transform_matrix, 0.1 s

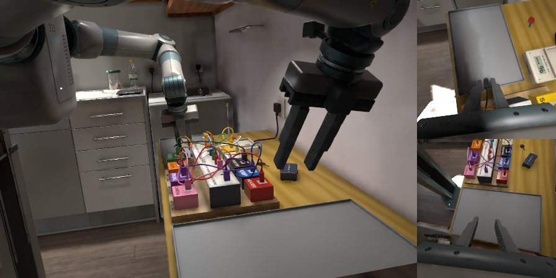R 561 -374 211, -18 39 -90, 98 4 -18, 46. L 436 311 53, 11 39 -92, 99 -8 8, 25. Base. Camera 334 -862 400, 16 95 -26, 98 -18 -6
right matrix: 0.035 0.983 -0.179 0.561 0.919 0.039 0.393 -0.374 0.394 -0.178 -0.902 0.211; gripper: 0.046
left matrix: 0.043 0.993 0.107 0.436 0.919 -0.081 0.385 0.311 0.391 0.082 -0.917 0.053; gripper: 0.025
base: 0.000 0.000 0.000

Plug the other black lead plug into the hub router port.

right matrix: 0.035 0.983 -0.180 0.561 0.919 0.039 0.392 -0.374 0.393 -0.179 -0.902 0.210
left matrix: 0.043 0.993 0.106 0.436 0.919 -0.081 0.386 0.311 0.392 0.081 -0.916 0.033; gripper: 0.019
